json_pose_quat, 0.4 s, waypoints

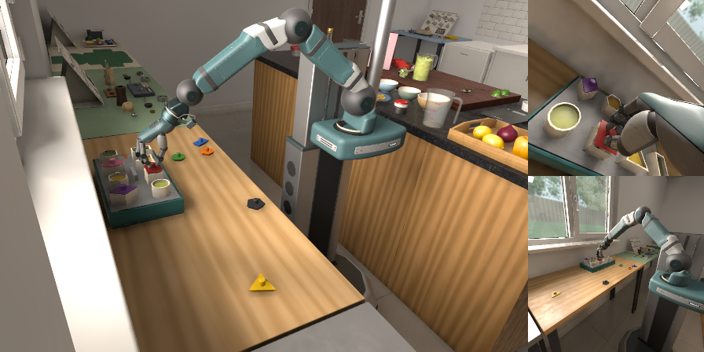R -38 -675 111, 2 -4 -100, -20 -98 3, 8, tips 15 35 124, 24 57 125, 6 59 125. Base. Camera 997 -892 643, -76 44 -48, 48 88 5
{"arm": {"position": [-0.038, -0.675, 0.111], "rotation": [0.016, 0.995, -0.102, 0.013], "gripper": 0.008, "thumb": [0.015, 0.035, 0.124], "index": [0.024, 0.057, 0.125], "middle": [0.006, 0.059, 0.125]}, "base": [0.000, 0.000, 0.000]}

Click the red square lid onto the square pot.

{"arm": {"position": [-0.039, -0.675, 0.095], "rotation": [0.016, 0.995, -0.101, 0.014], "gripper": 0.000, "thumb": [0.016, 0.043, 0.122], "index": [0.023, 0.053, 0.125], "middle": [0.006, 0.056, 0.124]}}
